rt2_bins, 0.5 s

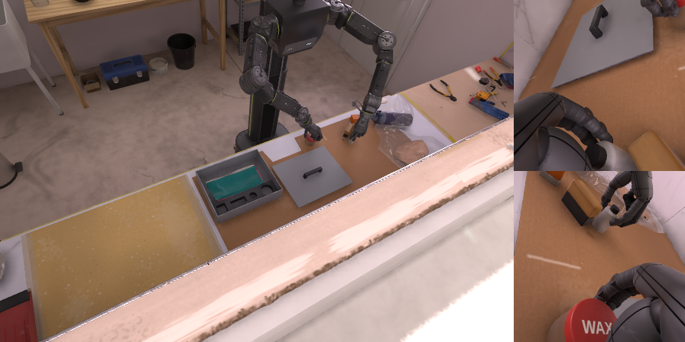R 477 -91 44, 0 1 -100, 63 78 1, 48, tips 13 8 105, 20 68 105, 6 68 105, -9 35 48, -18 35 43. L 567 117 45, 0 0 -100, -59 81 0, 25, tips 12 -19 105, 21 -56 105, 6 -57 105, -9 -35 47, -18 -35 43. Base. Camera 1208 -922 1248, -46 32 -83, 48 87 7

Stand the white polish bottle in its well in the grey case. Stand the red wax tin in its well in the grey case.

0 128 128 147 128 128 128 150 128 128 128 128 128 128 128 128 128 128 128 128 128 128 128 128 129 157 128 128 128 223 128 128 128 128 128 128 128 128 128 128 128 128 128 128 128 128 128 128
